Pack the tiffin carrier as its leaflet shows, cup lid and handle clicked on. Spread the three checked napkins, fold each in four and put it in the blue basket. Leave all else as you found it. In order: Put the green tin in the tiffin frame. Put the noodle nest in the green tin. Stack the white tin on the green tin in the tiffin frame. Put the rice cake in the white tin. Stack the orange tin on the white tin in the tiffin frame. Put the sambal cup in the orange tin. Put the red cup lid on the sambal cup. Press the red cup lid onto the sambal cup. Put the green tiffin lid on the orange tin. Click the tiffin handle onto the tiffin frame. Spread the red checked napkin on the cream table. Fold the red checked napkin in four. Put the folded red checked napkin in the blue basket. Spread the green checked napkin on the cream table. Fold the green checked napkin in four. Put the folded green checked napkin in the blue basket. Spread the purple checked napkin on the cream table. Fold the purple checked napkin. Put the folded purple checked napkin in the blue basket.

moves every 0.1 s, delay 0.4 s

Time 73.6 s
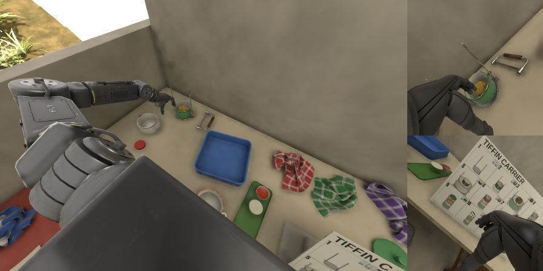C555 R578640178500600500558500582080t513490603i518589604m503590605r489590602l476588586e588526152 L444635391500600500440500420072t513503605i520419605m505418605r492466555l482468550e396556318 E535555

hold
hold
Lt500501500i500498500r500500501
Lt500503500i499496500m500498500r500502510l500501503
Lt500505499i498494499m499495500r498490534l500499522
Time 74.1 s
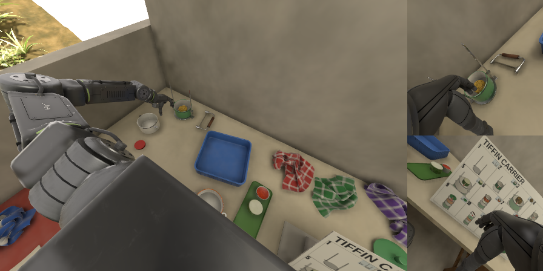C555 R578640178500600500558500582080t513490603i518589604m503590605r489590602l476588586e588526152 L444635390500600500440500420072t513503605i520419605m505418605r492466555l482468550e395554318 E535555

Lt500506499i498494499m499493500r497466545l497480539
Lm499494500r497444534l494450533
Lr499457514l494450516
Lr500473500
Ll500487495
Ll500493496
